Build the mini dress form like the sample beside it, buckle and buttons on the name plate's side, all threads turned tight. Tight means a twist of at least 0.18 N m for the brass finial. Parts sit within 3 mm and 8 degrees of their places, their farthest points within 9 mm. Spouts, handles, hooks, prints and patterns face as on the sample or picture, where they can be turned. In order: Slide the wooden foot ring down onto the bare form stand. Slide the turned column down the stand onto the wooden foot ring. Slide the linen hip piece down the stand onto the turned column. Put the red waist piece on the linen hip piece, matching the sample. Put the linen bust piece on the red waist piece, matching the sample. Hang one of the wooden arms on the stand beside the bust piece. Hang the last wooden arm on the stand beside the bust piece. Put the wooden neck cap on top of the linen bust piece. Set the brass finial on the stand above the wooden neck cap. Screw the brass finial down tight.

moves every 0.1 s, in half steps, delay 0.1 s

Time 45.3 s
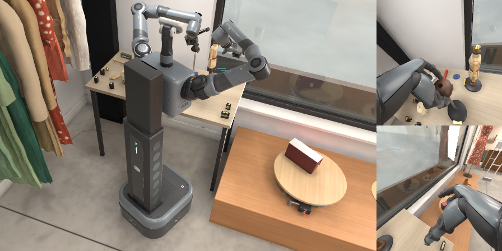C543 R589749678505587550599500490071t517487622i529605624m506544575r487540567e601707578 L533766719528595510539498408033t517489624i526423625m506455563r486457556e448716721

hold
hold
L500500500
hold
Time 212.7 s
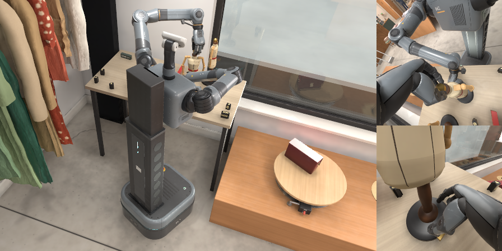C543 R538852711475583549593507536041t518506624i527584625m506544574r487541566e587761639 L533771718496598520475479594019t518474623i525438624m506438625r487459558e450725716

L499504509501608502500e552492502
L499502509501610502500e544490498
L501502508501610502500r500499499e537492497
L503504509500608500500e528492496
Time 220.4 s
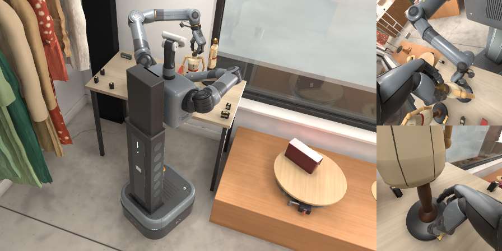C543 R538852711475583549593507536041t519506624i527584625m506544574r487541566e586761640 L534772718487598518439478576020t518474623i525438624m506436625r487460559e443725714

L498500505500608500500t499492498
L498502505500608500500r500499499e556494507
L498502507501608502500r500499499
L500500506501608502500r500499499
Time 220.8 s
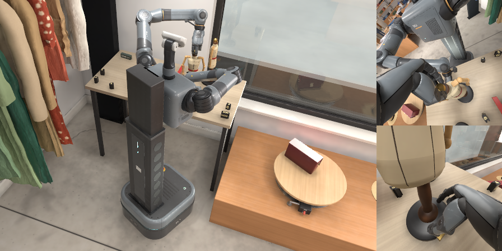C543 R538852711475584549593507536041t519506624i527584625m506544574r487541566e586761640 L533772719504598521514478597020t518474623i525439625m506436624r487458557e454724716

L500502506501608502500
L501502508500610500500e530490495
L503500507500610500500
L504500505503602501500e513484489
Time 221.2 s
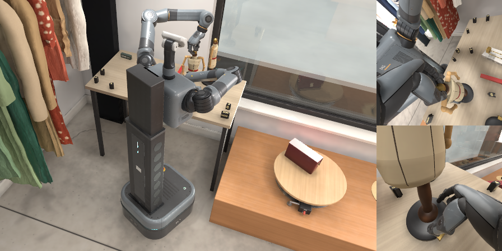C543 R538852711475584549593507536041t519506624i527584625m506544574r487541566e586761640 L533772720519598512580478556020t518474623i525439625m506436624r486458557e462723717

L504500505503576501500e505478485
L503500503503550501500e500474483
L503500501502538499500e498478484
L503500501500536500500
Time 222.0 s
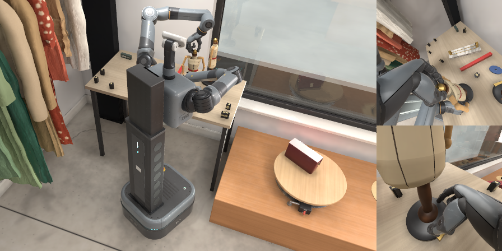C543 R538852711475584549593507536041t519506624i527584624m506544574r487541566e587761639 L533772720521598496596478482020t518474623i525439625m506436624r486458557e463717712

L503500503500536500500
L503500501500536500500
L503500501501536497500e488496496
L503500501499542498500t498492498r500499500
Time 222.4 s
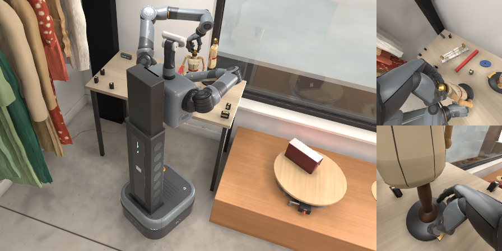C543 R538852711475584549593507536041t519506624i527584624m506544574r487541566e586761640 L534772720519598491588479457020t518474623i525438625m506436624r486458557e461716712

L505500502500568500500
L507500502500596500500
L507500502499608498500e447512501
L504500500499608498500
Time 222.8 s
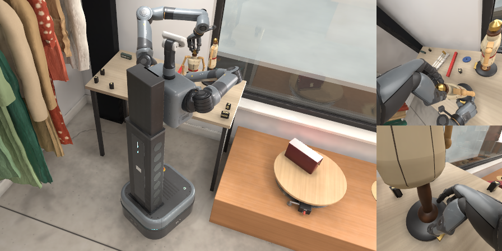C543 R538852711475584549593507536041t519506624i527584624m506544574r487541566e586761640 L534772720511598482551479417020t517473623i525439625m506436625r486457557e456717712

L506500498499608498500
L504500499499606498500
L502500499501590497500
L502500499501568497500
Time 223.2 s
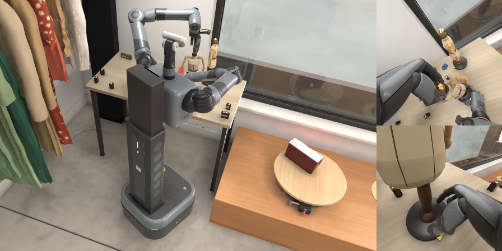C543 R538852711475583549593507536041t519506624i527584624m506544574r487541566e586761640 L535771720495598479477479405020t517473623i525438625m506436625r486457557e444722713

L501500502500536500500
hold
hold
L499500503499500498500
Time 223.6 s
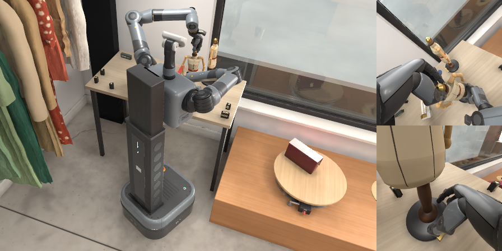C543 R538852711475583549593507536041t519506624i527584625m506544574r487541566e586761640 L535771720490598482456479413020t517473623i525439625m506436625r486457557e440725713

hold
hold
L499502503500498500500t500495499i500504499m500504499
L499502503500496500500t500498500i500501500m500501500
L499502503500494500500t500501500i500499500m500499500
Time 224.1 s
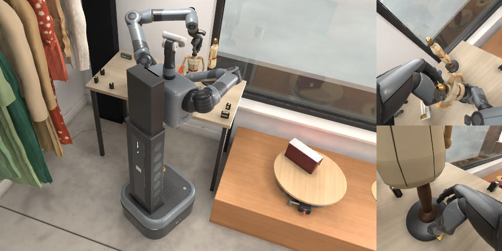C543 R538852711475583549593507536041t519506624i527584625m506544574r487541566e586761640 L535772720491598482456480413020t517474623i525439625m506436625r486457557e440726713

L499502503500488500500t500501500i500499500m500499500
L498502505498466501500t500502500i500498500m500498500
L498502505498440501500t500503500i500498500m500498500
L498502505500416500500t500505500i501493500m500494500r500501502e541472495
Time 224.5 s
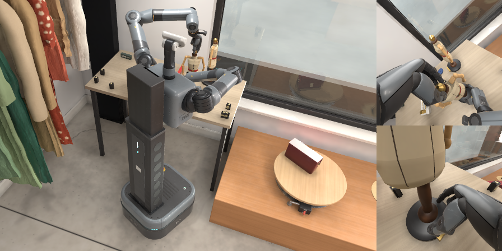C543 R538852711475583549593507536041t519506624i527584625m506544574r487541566e586761640 L534771720493598480467479408024t517475623i525436625m506434625r486457557e441725713

L498502505500402500500t500503500i501491499r500502506
L497500503500394500500t500501500r500503507
L497502503501392502500i500498500r500502506e556478496
L497502503501392502500r500501504
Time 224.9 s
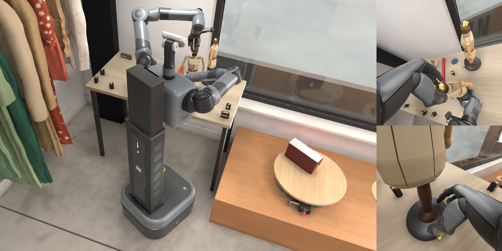C543 R538852711475583549593507536041t519506624i527584625m506544574r487541566e586761640 L534771720508598480535478409035t517479623i526427624m506428625r487459562e451720713

L496502501500394500500
L496502501500394500500r500500502e538494499
L498502501500392500500
L499502498500392500500
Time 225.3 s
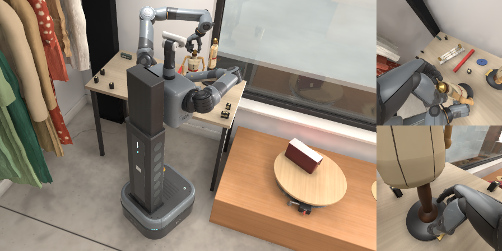C543 R538852711475583549593507536041t519506624i527584625m506544574r487541566e586761640 L533772720520598492590478462034t517479623i526428625m506428625r487460566e461717712

L499504498500394500500e512504504
L500502500500394500500
L502500499500392500500
L502502499500392500500e482506503
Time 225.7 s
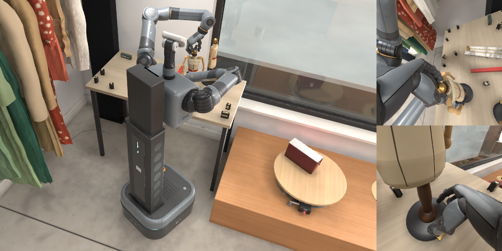C543 R538852711475583549593507536041t519506624i527584625m506544574r487541566e586761640 L533772719520598509589478539034t517479623i526428625m506428625r487460567e464718713

L502502499499394498500
L502502499499394498500
L504502500500394500500e458502496
L505502502498394501500
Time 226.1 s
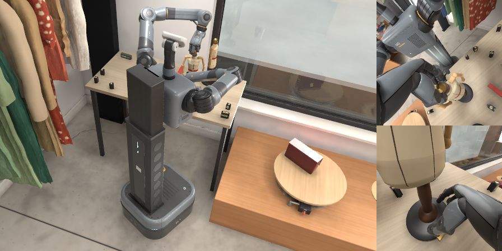C543 R538852711475583549593507536041t519506624i527584625m506544574r487541566e586761640 L533772719508598521533478592034t517479623i526428625m506428625r487460567e459719714

L507500502499392498500e445516501
L505502502499392498500
L503502503499394498500e442520498
L506502504500394500500
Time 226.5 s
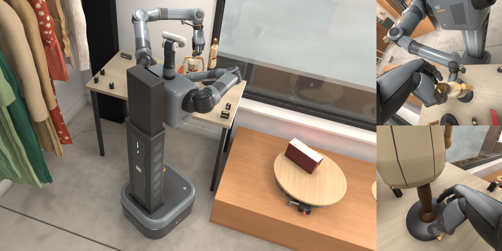C543 R538852711475583549593507536041t519506624i527584625m506544574r487541566e586761640 L534772719491598519456479587034t517479623i526428625m506428625r487460567e448721713

L506502504500396500500
L506500504499412498500e463514492
L504500505499432498500
L502502506498460501500
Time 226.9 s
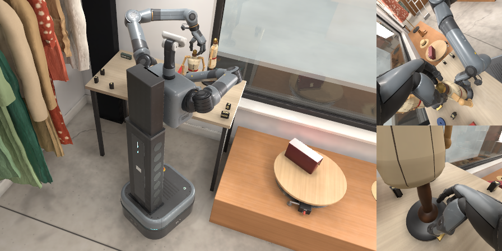C543 R538852711475583549593507536041t519506624i527584625m506544574r487541566e586761640 L534772718481598508408479534034t517479623i526428625m506428625r487460567e438724711

hold
L503502503500498500500
hold
hold
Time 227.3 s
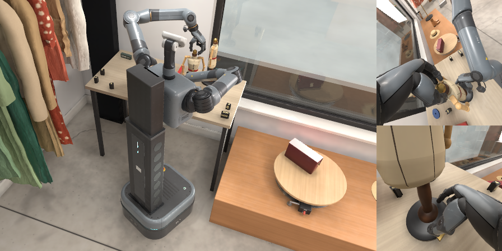C543 R538852711475583549593507536041t519506624i527584625m506544574r487541566e586761640 L534772719480598504404479517034t517479623i526428625m506428625r487460567e436725711

Lt500498501i500503500m500504500
Lt500496501i499506500m500506500
Lt500495500m500506500
Lt500494500i499506500m500506500
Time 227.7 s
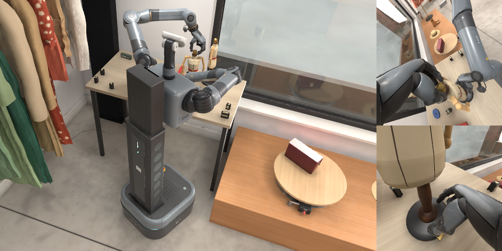C543 R538852711475583549593507536041t519506624i527584625m506544574r487541566e586761640 L534772719480598504404480518028t517476624i525432625m506432625r487460567e436725711

Lt500499500i499506500m500506500
Li499506500m500506500
L501502502i499506500m500501499
Lt501493498i500502499m500503498
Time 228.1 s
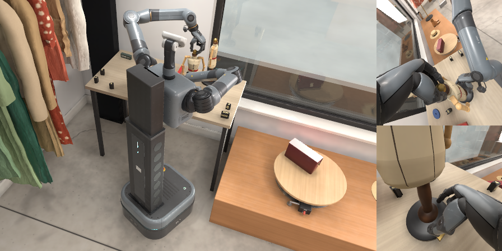C543 R538852711475583549593507536041t519506624i527584625m506544574r487541566e586761640 L535772719480598504404480518022t517476624i525438625m506437626r487460567e436725711

Lt501488498i500502499m500504498r500499498
Lt501487497i500503498m500506498r500500497
L501502504500506500500t501490498m500505498r500500497
L501502502500530500500r500500497
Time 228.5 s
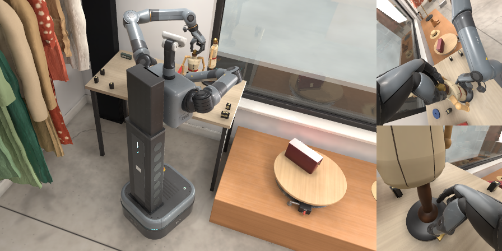C543 R538852711475583549593507536041t519506624i527584625m506544574r487541566e586761640 L534772719480598504404480518020t517474624i525438625m506436625r487460565e436725711

L499502503500558500500t500491498r500500497
L498502501500584500500r500500497
L496502501500600500500e544496516
L497502503498608501500t500490498i500505499m500506498r500500497
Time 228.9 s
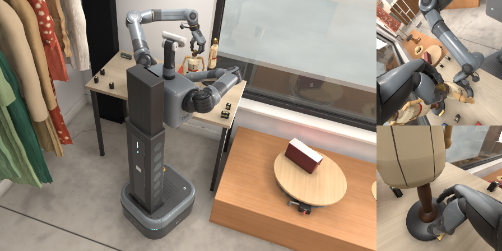C543 R538852711475583549593507536041t519506624i527584625m506544574r487541566e586761640 L534772719485598514424479561020t517474624i525438625m506436625r487460561e440726713

L497502503501610502500t500489498i500506499
L497502503500608500500t500488497m500507497r500499498
L498502505500608500500e556494507
L498502505501608502500r500499499
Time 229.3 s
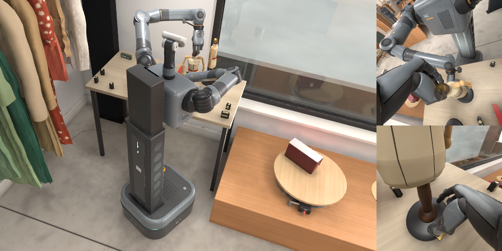C543 R538852711475583549593507536041t519506624i527584625m506544574r487541566e586761640 L533772719500598521492479597020t517474624i525438625m506437625r487459558e451725716

L500502506501608502500m500507498r500499499
L500502506501608502500e542492499
L500500506502608499500
L501500508502610499500
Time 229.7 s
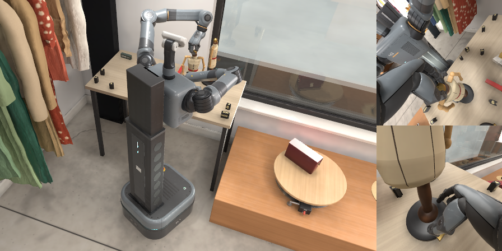C543 R538852711475584549593507536041t519506624i527584625m506544574r487541566e586761640 L533772719515598515566479573020t517474624i525438625m506437625r487458557e461724717

L503502507501610502500e515482488
L505502507503608501500e505460473
L505500507502602499500e491454465
L504500505502578499500e488468474
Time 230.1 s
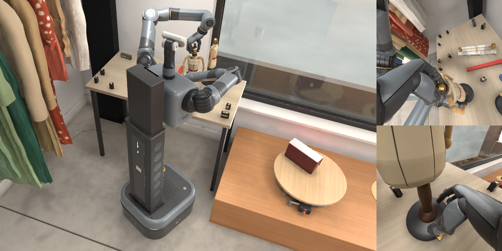C543 R538852711475584549593507536041t519506624i527584625m506544574r487541566e586761640 L533772720521598500598479502020t518473624i525438625m506437625r487458557e464720714

L503500503502552499500t498488497i500506498r500499499
L503500503502540499500
L503502503502538499500
L503500503500536500500
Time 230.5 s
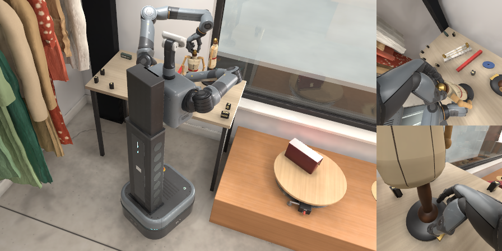C543 R538852711475584549593507536041t519506624i527584624m506544574r487541566e586761640 L533772720519598492591479463020t517473624i525438625m506437625r486457556e462716711

L503500503500540500500
L505502502501566497500e471500498
L505502502501594497500
L505500502499606498500
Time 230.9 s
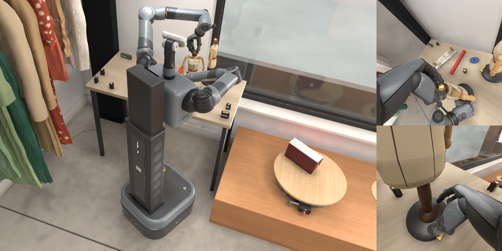C543 R538852711475584549593507536042t519506624i527584624m506544574r487541566e586761640 L534772720514598485568479429020t517473624i525438625m506436625r486457556e458716711

L507500502499608498500e443520502
L506502500499610498500
L506500498501606497500
L504500500501590497500
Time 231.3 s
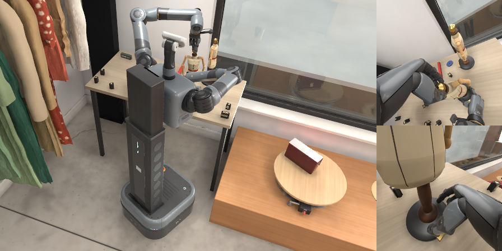C543 R538852711475583549593507536042t519506624i527584624m506544574r487541566e586761640 L534772720498598479496479402020t516473624i525438625m506436625r486457556e447720712

L503500501499570498500
L503500501499540498500
L501500502499514498500
hold
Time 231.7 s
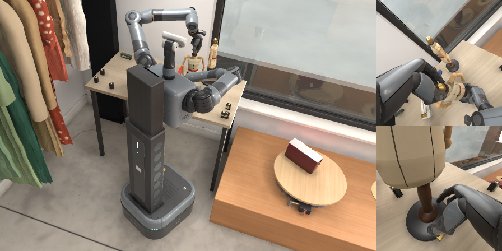C543 R538852711475583549593507536042t519506624i527584624m506544574r487541566e586761640 L535772720490598482456480413020t516473624i525438625m506436626r486457556e440725713

hold
L501502502t500491498i500505499m500506498
L501502502500498500500t500497499i500502499m500502499
L501502502500496500500t500501500i500499500m500499500
L501502502500490500500t500501500i500499500m500499500
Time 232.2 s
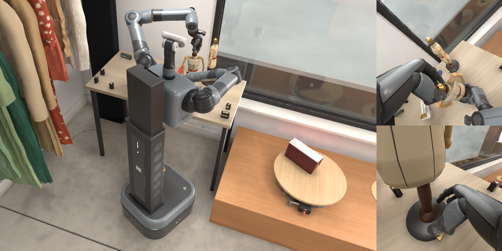C543 R538852711475583549593507536042t519506624i527584624m506544574r487541566e586761640 L535772720491598482456480412021t516474624i525437625m506436626r486457556e440726713

L500502504500468500500t500502500i500498500m500498500
L500502504498440501500t500502500i500497500m500498500
L498502505498416501500t500505500i501493500m500493500r500501502e542472497
L498502505500400500500i501492500m500494499r500501505
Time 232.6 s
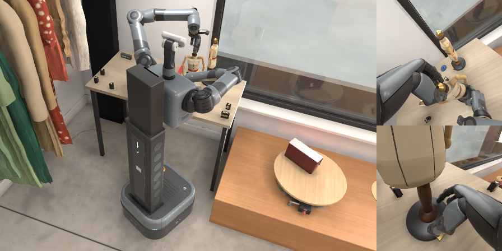C543 R538852711475584549593507536041t519506624i527584625m506544574r487541566e586761640 L534772720497598479487479403026t516476624i525434625m506433626r486457556e443724713

L497500503502394499500t500502500i501495500r500501505
L497502503500392500500r500501505e556478496
L497502503500392500500r500501505
L496502501501394502500r500501504
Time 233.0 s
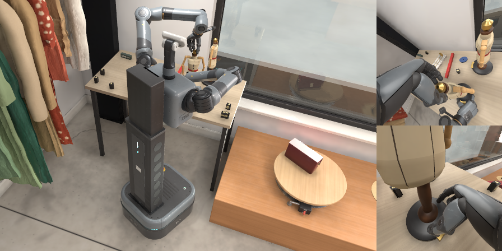C543 R538852711475583549593507536041t519506624i527584625m506544574r487541566e586761640 L534772720514598484560479423035t516479624i526428625m506427625r487459563e454718712

L498502501499394503500r500501503e542496499
L498502501500392500500m500501500
L500502500500392500500
L499504498500394500500e512504504
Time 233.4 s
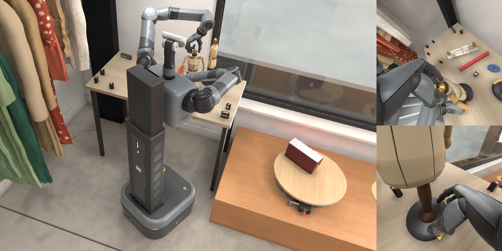C543 R538852711475583549593507536041t519506624i527584625m506544574r487541566e586761640 L534772720521598498597479490035t516479624i526428625m506428625r487460566e463717712

L500502500500394500500
L500500500500392500500
L502502499500392500500e482504503
L502502499499394498500
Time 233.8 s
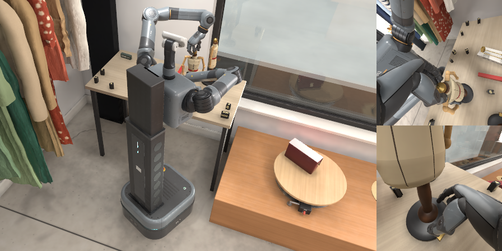C543 R538852711475583549593507536041t519506624i527584625m506544574r487541566e586761640 L533772719516598514574479564035t516479624i526428625m506428625r487460566e464719714

L504502499499394498500
L504502500500392500500e456504497
L504502500500392500500
L504502500499394498500e443516502
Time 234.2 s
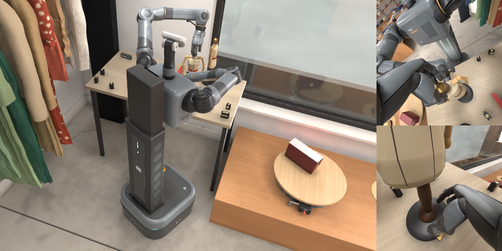C543 R538852711475583549593507536041t519506624i527584625m506544574r487541566e586761640 L533772719501598522504478598035t516479624i526428625m506428625r487460566e457719713

L505502502499394498500
L506502504499392498500e442522498
L506500504500392500500
L506500504500396500500
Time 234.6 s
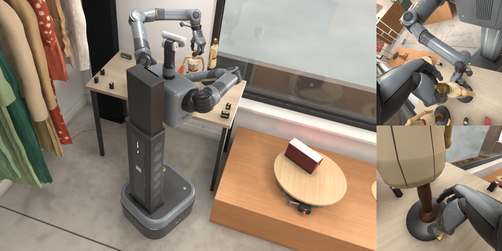C543 R538852711475583549593507536041t519506624i527584625m506544574r487541566e586761640 L534772719486598516432479570035t516479624i526428625m506428625r487460566e445723713

L506502504499412498500e463514492
L503502503499432498500
L502502506498462501500
L503500503498488501500
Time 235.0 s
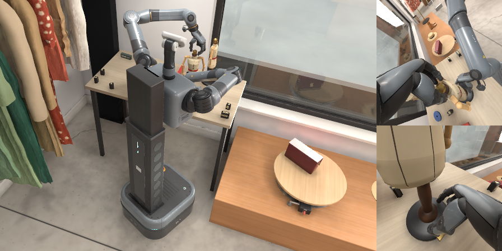C543 R538852711475583549593507536041t519506624i527584625m506544574r487541566e586761640 L534772718480598505404480520035t516479624i526428625m506428625r487460566e437725711

L503502503500498500500
hold
hold
Lt501496500i500504500m500503500
Lt501494500i499506500m500505500
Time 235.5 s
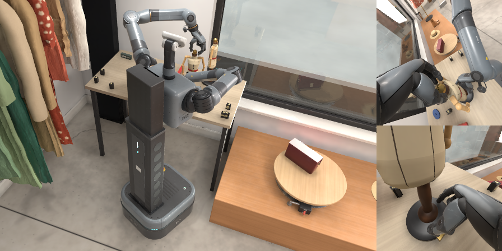C543 R538852711475583549593507536041t519506624i527584625m506544574r487541566e586761640 L535772719480598504404480518035t516479624i526428625m506428625r487460566e436725711

Li499506500m500505500
Lt500500499i499506500m500505500
Lt500501500i499506500m500505500
Li499507500m500505500
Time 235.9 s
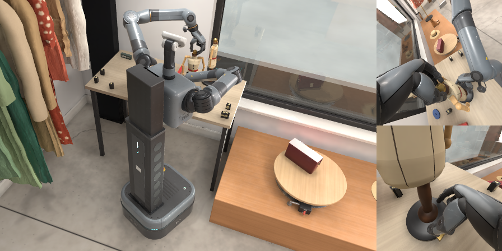C543 R538852711475583549593507536041t519506624i527584625m506544574r487541566e586761640 L534772719480598504404480518025t517476624i525435625m506434625r487460566e436725711

Li499507500m500505500
Lt500496499i500503499m500501499
Lt501491498i500503498m500502498r500500499
Lt501488497i500505497m500504497r500500497
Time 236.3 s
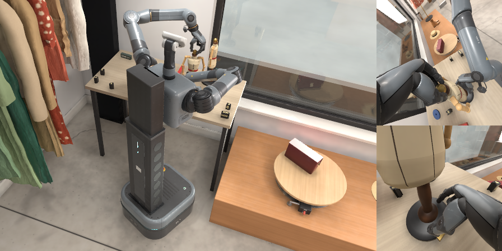C543 R538852711475583549593507536041t519506624i527584625m506544574r487541566e586761640 L535772718480598504404480518022t517477624i525440626m506438625r487460566e436725711

L499500503500504500500
L501500502500530500500t501489498i499507498m500505498r500500497
L499500503500558500500r500500497
L496500501500584500500r500500497
